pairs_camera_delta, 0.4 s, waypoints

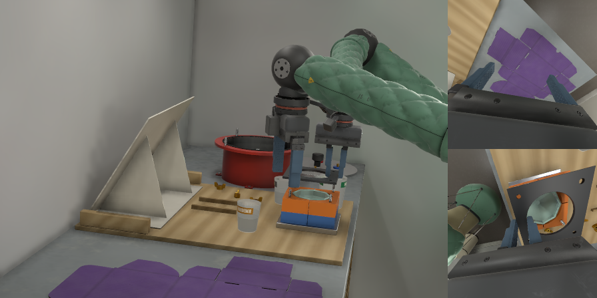R 276 59 1864, -7 98 21, -97 -11 20, 21. L 122 48 1468, -6 98 21, 19 21 -96, 110. Base. Camera 576, 7 -98 -21

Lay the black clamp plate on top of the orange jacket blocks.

R: position x=+2 y=+21 z=+2 rotation rx=-0.5 ry=+0.1 rz=-0.4 grip=-20 | L: position x=+0 y=+0 z=+1 | base forward=+0 left=+0 turn_left=+0.0
